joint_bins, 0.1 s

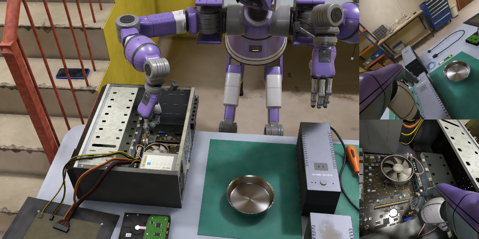R joints 137 75 -97 114 76 -89 83, 481 -340 72, -25 24 -94, 67 -66 -35, 0, tips 32 78 94, 28 110 121, 6 40 64, -10 37 59. L joints 149 47 -73 103 81 -98 53, 551 176 309, 0 0 -100, -100 0 0, 96, tips 15 12 123, 21 -106 124, 4 -106 125, -13 -107 122. Torso joints 241. Camera 1593 -17 1194, -70 -15 -70, -15 99 -7

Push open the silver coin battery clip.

128 124 130 128 136 125 129 0 128 128 128 128 128 128 128 128 128 128 128 128 128 128 128 128 128 128 128 255 128 128 128 128 128 128 128 128 128 128 128 128 128
